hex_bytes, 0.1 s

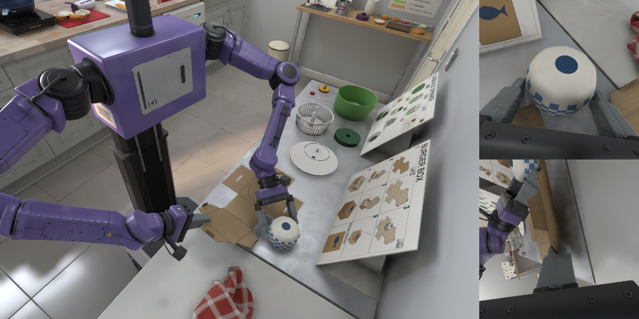R -51 685 419, 71 51 48, -33 85 -41, 1. L 183 720 431, 28 57 -77, -94 0 -35, 94. Base. Camera 747, 6 71 70, 100 -8 0

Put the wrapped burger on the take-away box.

800800800800800800FF1800800800800800800131800800800
